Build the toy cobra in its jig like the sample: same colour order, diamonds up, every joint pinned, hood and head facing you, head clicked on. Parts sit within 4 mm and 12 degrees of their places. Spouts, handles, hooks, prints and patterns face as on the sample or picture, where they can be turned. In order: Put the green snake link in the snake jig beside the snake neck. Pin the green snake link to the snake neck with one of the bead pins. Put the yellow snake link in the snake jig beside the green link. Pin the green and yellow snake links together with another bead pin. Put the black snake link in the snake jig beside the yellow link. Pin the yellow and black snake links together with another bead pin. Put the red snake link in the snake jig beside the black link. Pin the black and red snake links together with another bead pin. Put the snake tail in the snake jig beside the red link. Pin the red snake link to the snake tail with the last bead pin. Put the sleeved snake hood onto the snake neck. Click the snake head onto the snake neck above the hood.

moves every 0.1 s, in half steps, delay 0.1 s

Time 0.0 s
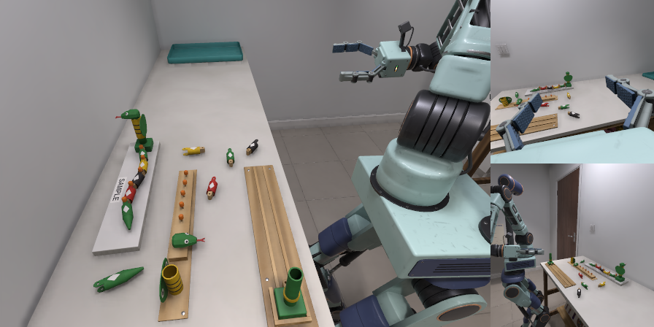C539 R567565445401507510508479597138e615487393

hold
B499498500
B498494501
B496489503
B495483505
B493478506
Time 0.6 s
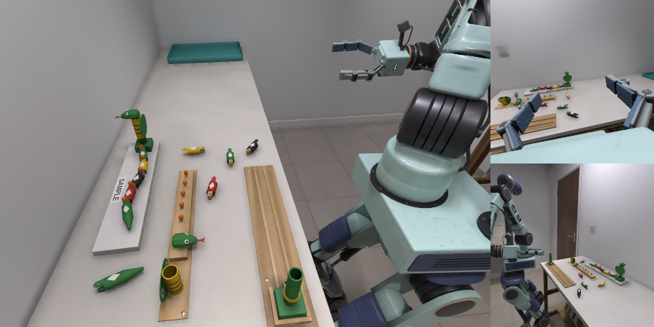C539 R567565449401507509508478597138e616487397

B491473506
B490470507
B490467508
B490466508
B489465509
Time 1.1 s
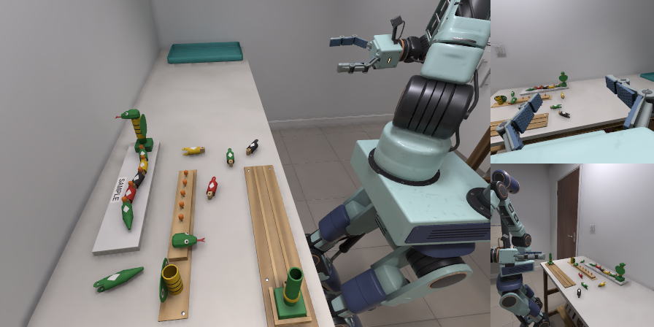C539 R569565464400507507505479598138e619487411

B488465509
B489466508
B490469507
B491471507
B492475506
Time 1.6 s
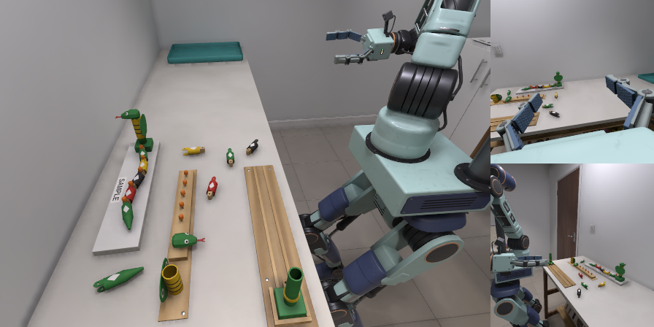C539 R571565483400507503502479598138e623487434

B493479505
B495485504
B497491503
hold
hold
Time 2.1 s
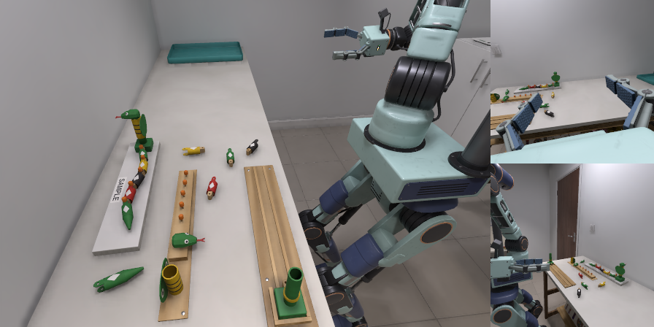C539 R572565491400507502500479598138e624487442

hold
hold
hold
R497494497499496498500
R493490494499490494460
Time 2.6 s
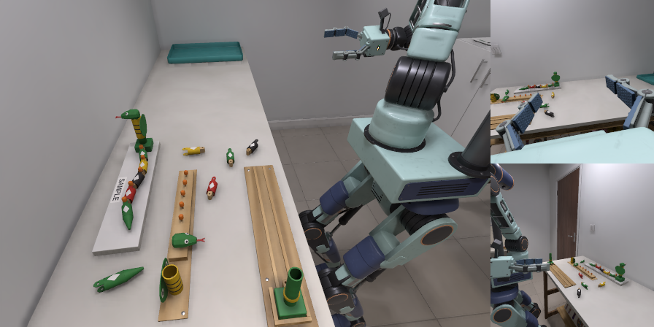C539 R571564490400508501499479598138e624487441

R490492491500482491460
R486494489502476488460
R483496486502472484460
R481498482501470482460
R481500482502468484460
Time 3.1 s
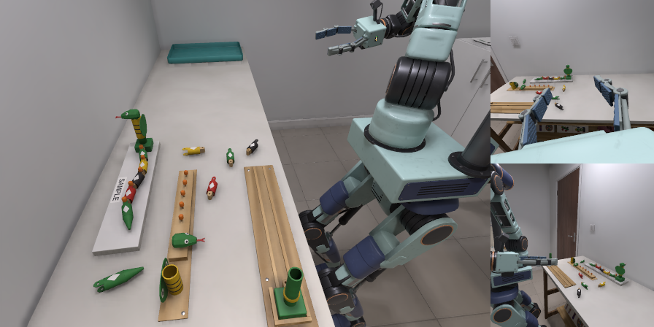C539 R567563486405521478474480594085e619486442

R480500485504466485467
R480502485506466484500
R479502483506466484500
R481502482507466486500
R481504482508466488500
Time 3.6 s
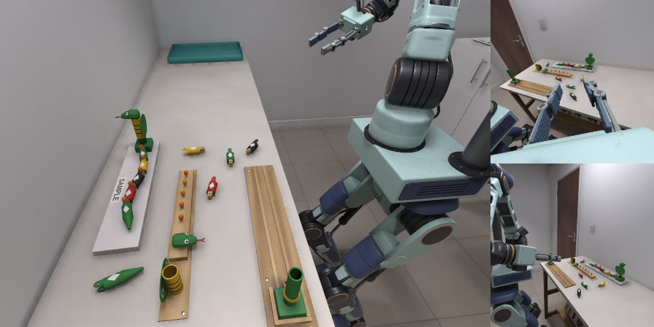C539 R562563482421536451442482580052e612486445

R479506483508466488500
R480504485508466488500
R479504483510466489500
R479506483510466489500
R482506484509466492500
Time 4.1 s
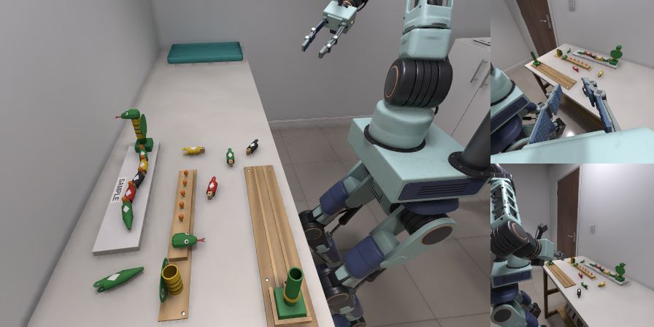C539 R556565477445549432418484555052e604487449

R482506484509466492500e478506510
R479506483512466493500
R479506483513466494500
R479506483511464495500
R480506485511464495500
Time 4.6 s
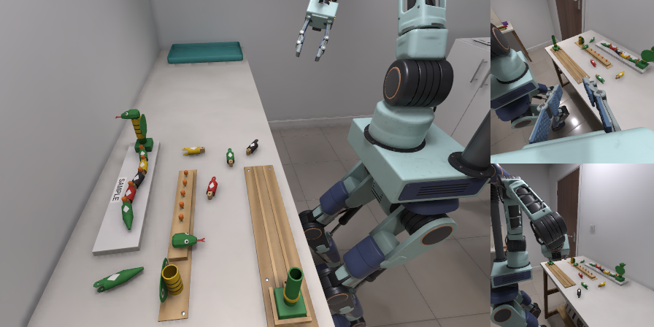C539 R551566473470558424405486526052e599488450

R480506485511466495500
R479508483512466497500
R479508483510464498500
R480508485510464498500
R478510485511464500500
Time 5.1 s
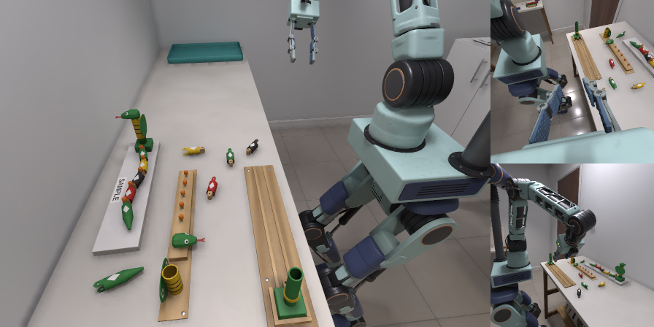C539 R545568469499566425401488491052e590489451

R478510484509464500500
R478508484509464500500
R478508485510464502500e476502495
R480510485510464502500e479502496
R480510485508464503500
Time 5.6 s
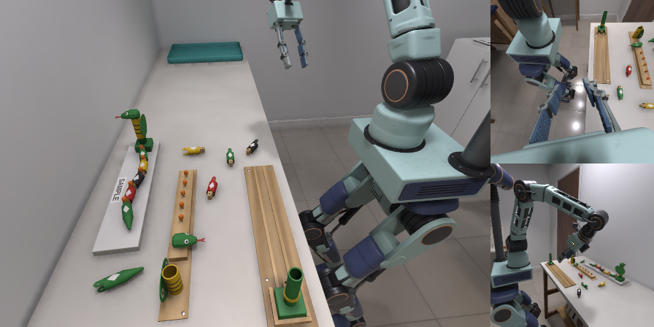C539 R539571465523573436410490457052e581490450

R478510484508464503500
R478510484505464502500
R478510484505464502500
R478512485506464504500
R478512484506462504500
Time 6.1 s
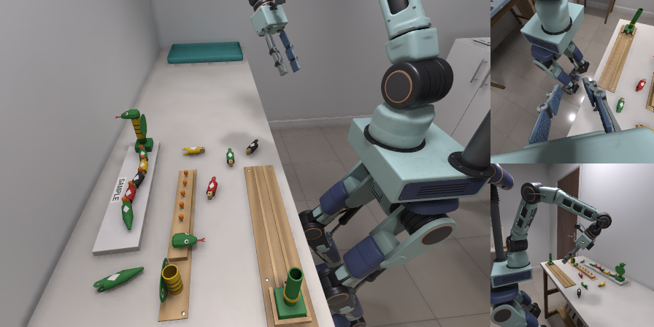C539 R533574460541577452431492428052e574491448

R478512484503464503500
R476514484503464503500
R478512485503466503500
R487506490503478501500
R497502499501492502500
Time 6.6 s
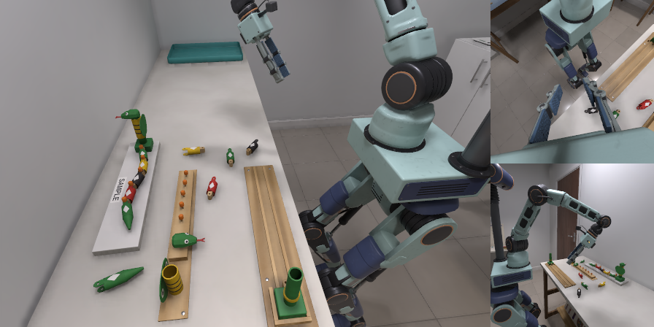C539 R527577456552580470458493409052e567491444

R501500502
hold
R497500497500498500500
R491506493500486500500
R482512488501470502500
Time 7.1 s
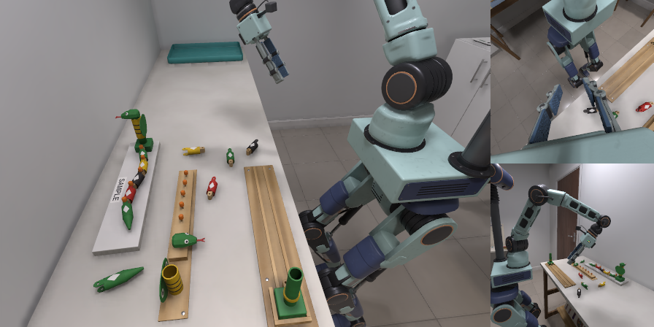C539 R526577455553580474464493407052e566491444

R476514484503464503500e482504493
R476514484503464501500e480506494
R478516484501462502500e479506492
R475516483501460502500
R476516484503462501500
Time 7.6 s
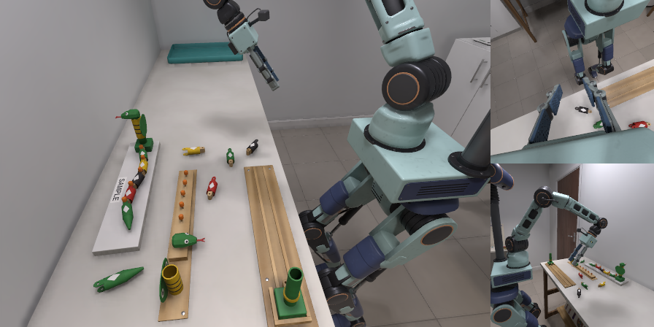C539 R520581452558581493496494400052e561493442

R476516484502464499500
R476516484500464500500
R476518484500462500500
R476520484502462499500
R476520484502464499500
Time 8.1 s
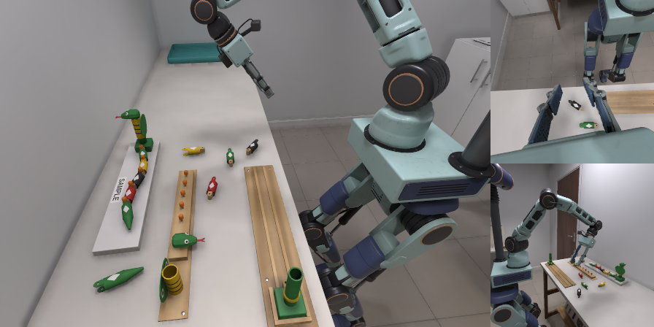C539 R513586447557581515531495405052e555494438

R476518484502464499500
R476520484502462499500e483506490
R475522483504462498500e481508491
R476522484504464498500e482508488
R476522484504462498500e481506486
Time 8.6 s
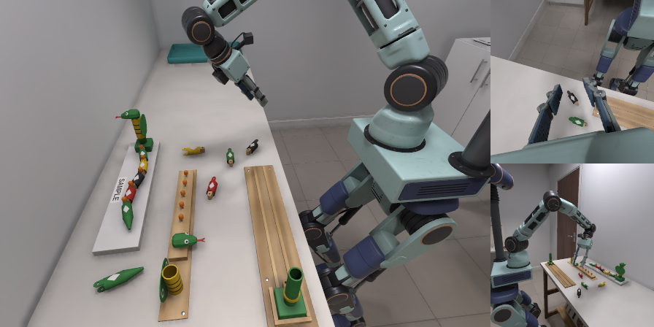C539 R506592442548579538565497424052e548496434

R476524484504464498500
R476526484506462498500
R476528484506464498500
R476528484506464498500
R474530485506464499500
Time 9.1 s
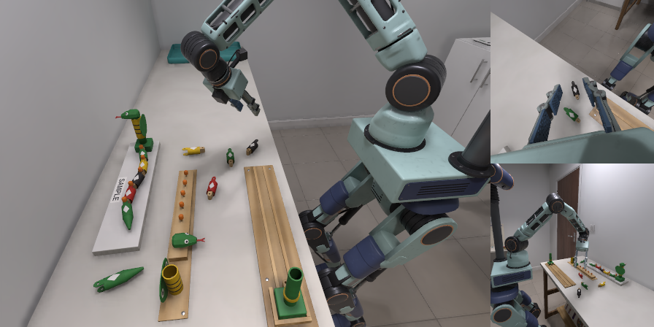C539 R500599439535576555586497448052e544498431

R476532484508464499500
R476536484508464499500e478516490
R475540483508464499500
R475544483507462501500
R475550483509462500500
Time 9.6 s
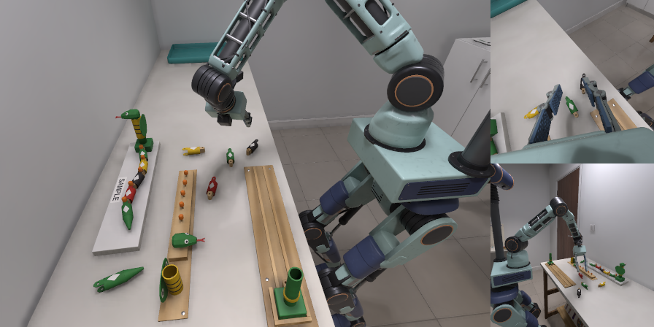C539 R492610434512570570599499484052e536503426

R476558484509464500500
R478566485507470501500e463542490
R482568488505476502500
R488562492503482503500
R494546496503490501500
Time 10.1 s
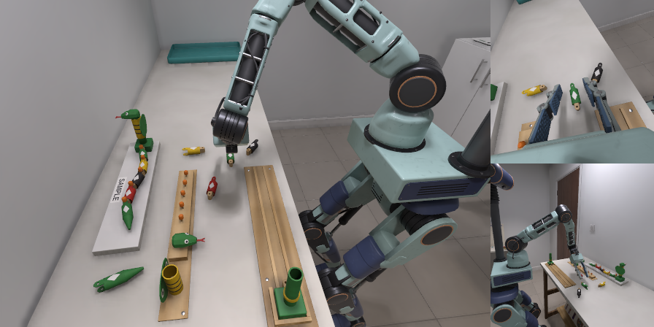C539 R487626431493565576600499509052e528512422

R499532498
R499520498500498500500
R500512500
hold
hold
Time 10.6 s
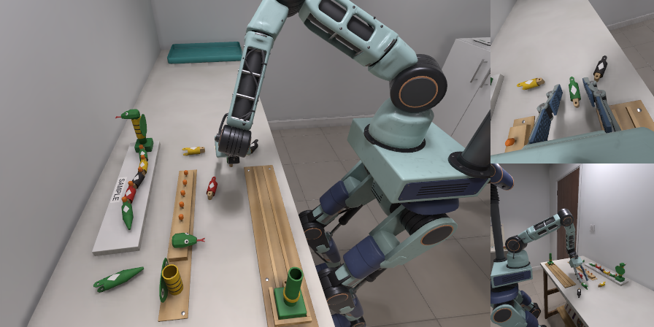C539 R487633430491564576599499513052e523517421

R500500500
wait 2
R499510498499502503500
R499522498499504503500
R497530499500504500500e484530503
R497532499
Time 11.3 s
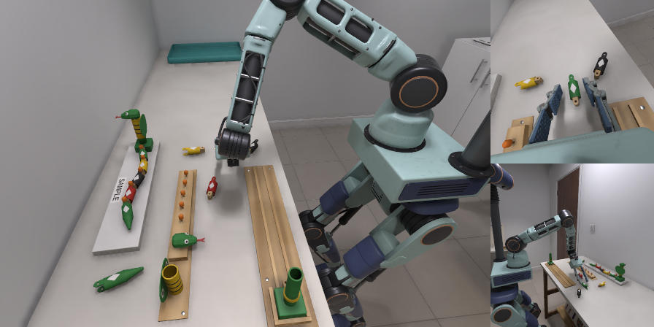C539 R486636430491565576599501511052e522519420

R500526500500502500500
R501514497
R500506500
hold
R500500500
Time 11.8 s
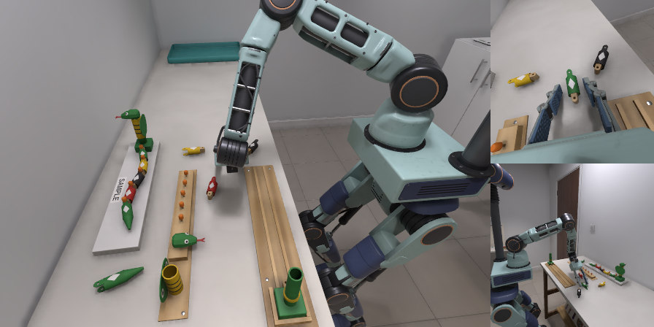C539 R486641430492564576600500510052e520524420

R500500500500500500472
hold
R500500500
hold
hold
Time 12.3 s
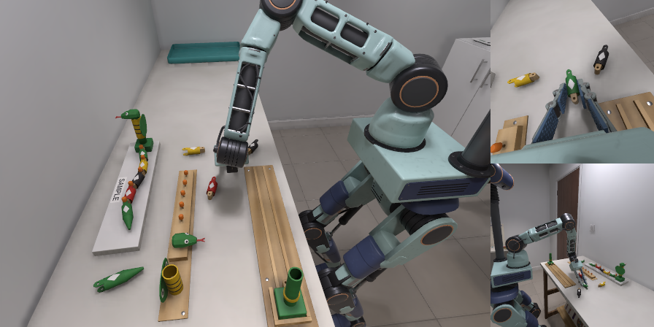C539 R486641430492564576600500510026e520524420

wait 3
R500488500
R501476497
R505472491494508501500
R509474481487520499500
R511478471482530499500
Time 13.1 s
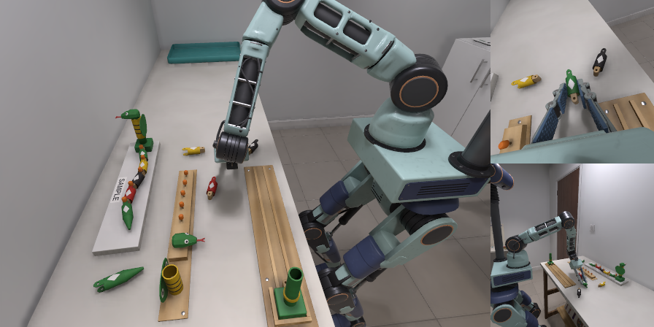C539 R487636428495567574600501505026e522519421

R514482463478536501500e511492521
R516484461477540503500e511496526
R517488460477542503500
R517492458480542504500
R516492456481542506500
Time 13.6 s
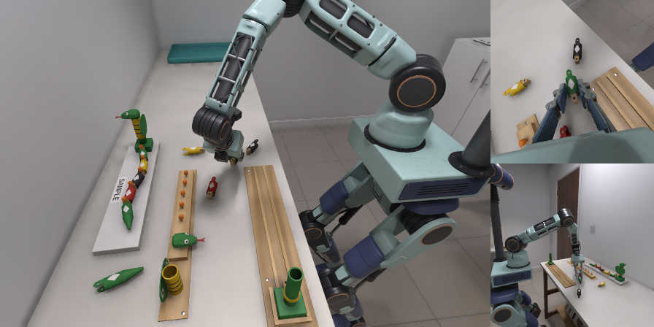C539 R491631418518581556595501469026e525517426

R518492457482544508500
R518492457484544509500
R518494455486544508500e509496516
R518494455488544507500e509498516
R517494453491546508500e509494511
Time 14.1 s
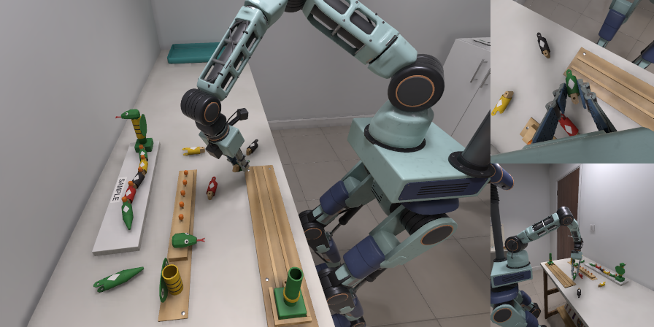C539 R496629405529589534574501433026e528515430

R517494453492546508500
R519496453492546508500
R519496453494546507500
R517496453496546506500
R517496453498546505500e507492501
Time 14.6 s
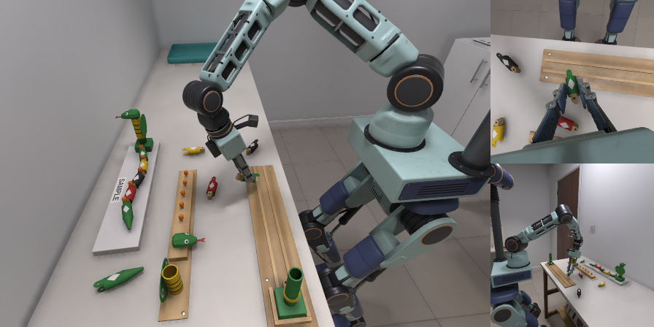C539 R500628394533593516542500409026e530513431

R519498454499546503500
R519498454498548501500
R517498453499548498500
R517498453498546496500
R516500452498546496500
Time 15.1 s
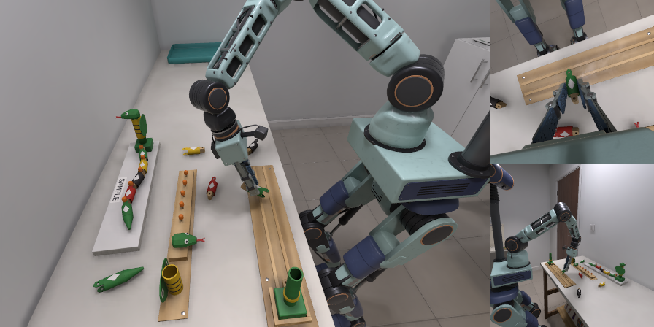C539 R505627379535594499494501400026e532509429

R519500453498546494500
R519500453497546493500e502500504
R518500455496546491500e501504508
R517502453493546490500e502504510
R517502453493544490500e502502510
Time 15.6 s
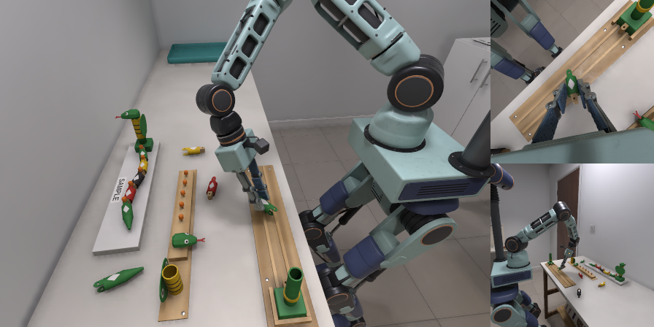C539 R509627367536592483456500410026e533509429

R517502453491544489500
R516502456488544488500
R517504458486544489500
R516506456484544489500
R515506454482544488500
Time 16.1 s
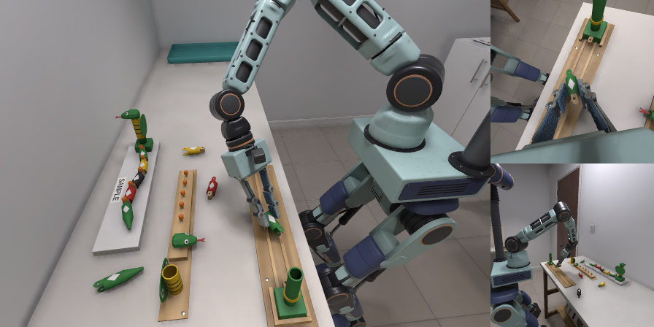C539 R513628355533585460423500436026e533510432

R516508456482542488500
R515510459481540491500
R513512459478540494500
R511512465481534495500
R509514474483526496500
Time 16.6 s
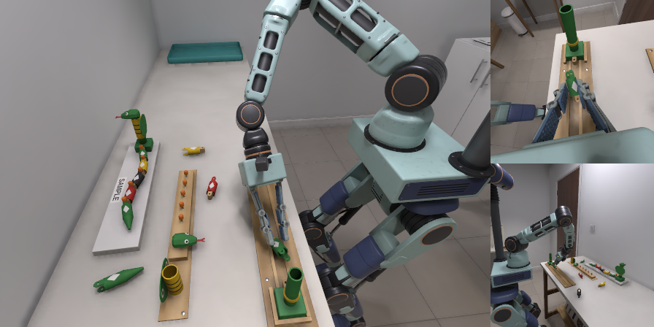C539 R518631342517572433403500475024e534520446

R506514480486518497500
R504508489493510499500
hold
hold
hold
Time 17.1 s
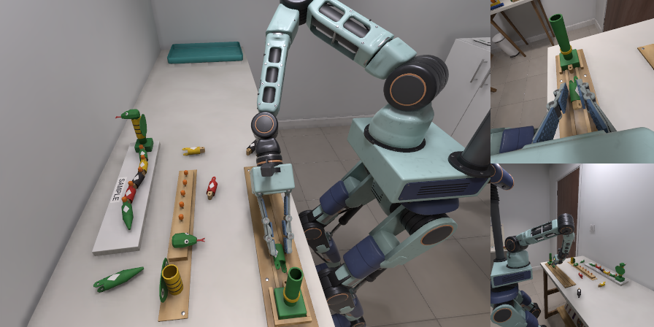C539 R519633338510566426401500487024e534527450

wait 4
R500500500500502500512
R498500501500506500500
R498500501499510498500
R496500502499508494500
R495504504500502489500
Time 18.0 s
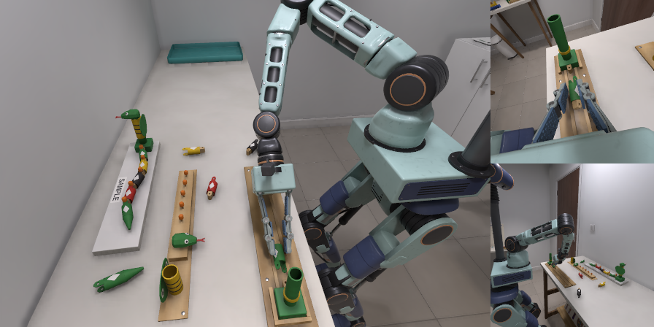C539 R518633338507566425400501491024e535527451

R493510505498500481500
R493512505498500475500
R493514505500500474500
R497512503502500475500
R498508501504500483500
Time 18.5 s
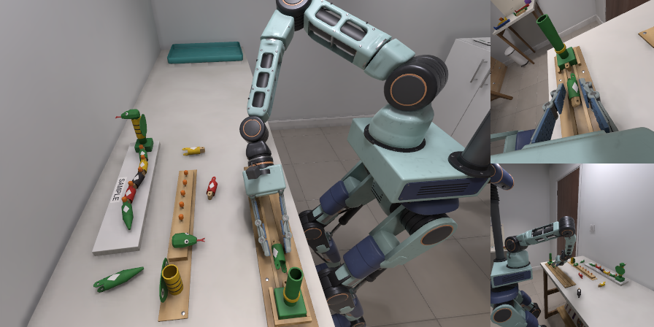C539 R517636340520562424403521492036e530531449

R500504500500500491500
R500502500500500496500
hold
hold
hold
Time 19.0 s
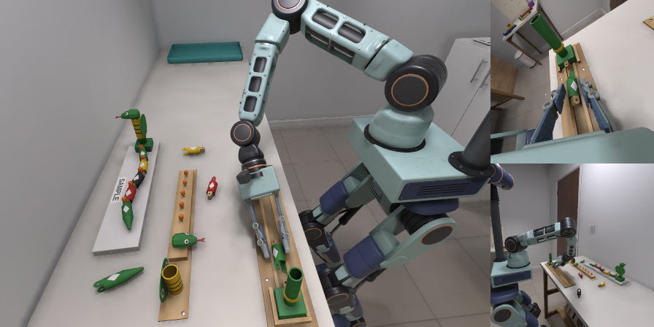C539 R517637340524562425404528492036e529532447

R500500500500500500489
hold
hold
hold
R500500500500500504500
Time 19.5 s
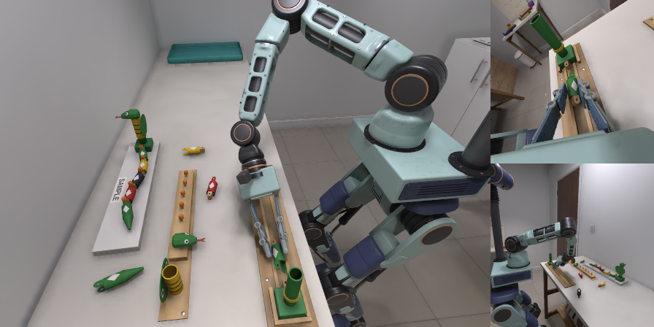C539 R517637340524562425404528492027e529532447

R503500501500500511500
R504500500497500519500
R505500502497500528500
R507498501495500535500
R507498501496498537500
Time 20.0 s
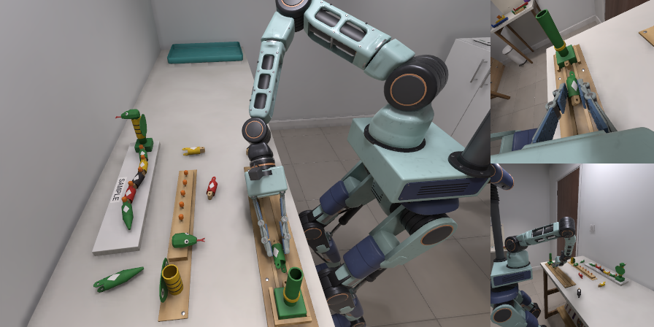C539 R518637340513564424401511492027e532531451

R507500501496498537500
R506500499496498537500
R506502499495498533500
R504502500496500526500
R503502501498500516510
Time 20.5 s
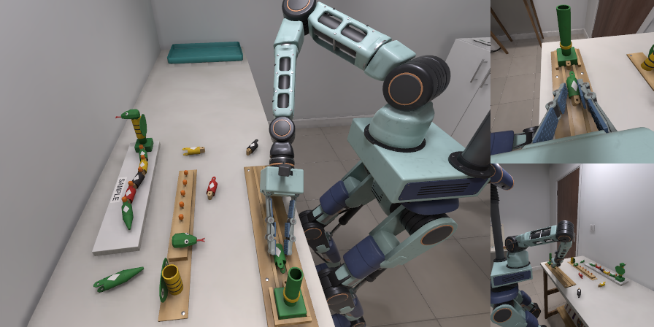C539 R519637340491562422404475491027e539537461

hold
hold
hold
R500502500500500496500
R498500501502500488500
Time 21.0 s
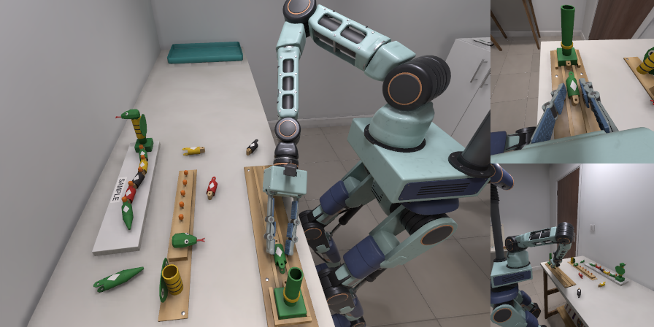C539 R520637340490562422404473491036e539538462

R496500502502500480500
R494502502503500472500
R494502502505500467500
R494504501505500465500
R496502500502500471500e481494476
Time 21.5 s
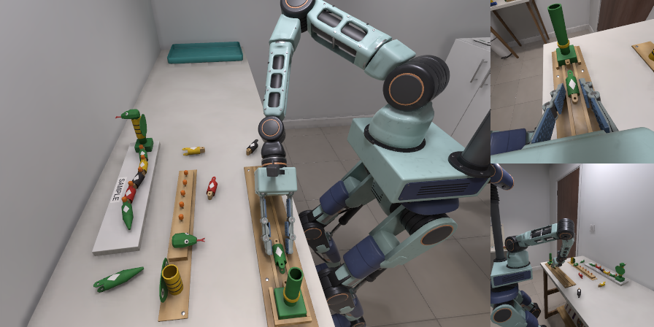C539 R518637341505564423401496491037e536533456

R496500500502500480500
R498500501502500488500
R500500500502500495500
hold
hold
